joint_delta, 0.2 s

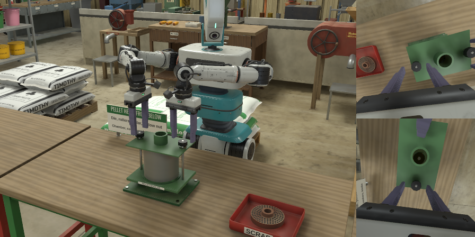R joints 106 13 -99 61 106 -93 135, 564 -86 249, 0 0 -100, 100 3 0, 73. L joints 103 19 -93 67 101 -96 -135, 554 112 251, 0 0 -100, -6 -100 1, 73. Torso joints 382. Base. Camera 1768 793 879, -80 -47 -37, -50 87 -1

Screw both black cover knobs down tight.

R536541497551522484516540 L523541513553513476517540 B500500500
